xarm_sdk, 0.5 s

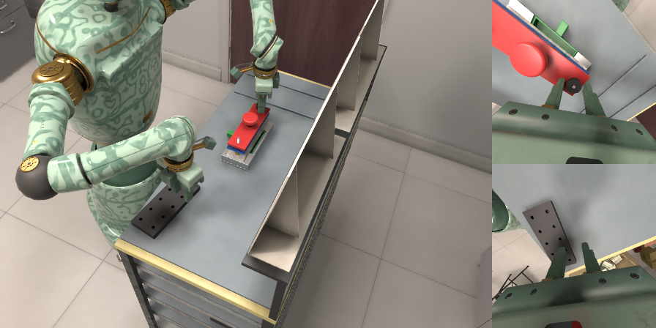R 484 -308 128, 0 0 -100, 97 -26 0, 30. L 529 90 119, 0 0 -100, -42 91 0, 36. Base. Camera 845 -808 984, -23 59 -77, 91 41 4
right.set_servo_cartesian([484.3, -308.4, 128.1, -180.0, -0.1, 74.8])
right.set_gripper_position(234)
left.set_servo_cartesian([528.8, 90.0, 119.3, -179.9, 0.1, -155.4])
left.set_gripper_position(279)
base.move(0.0, 0.0, 0.0)

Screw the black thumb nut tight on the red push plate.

right.set_servo_cartesian([484.3, -308.6, 128.3, -180.0, -0.2, 74.8])
left.set_servo_cartesian([528.7, 89.6, 119.2, -179.9, 0.1, -152.8])
left.set_gripper_position(145)
base.move(0.1, 0.0, 0.0)
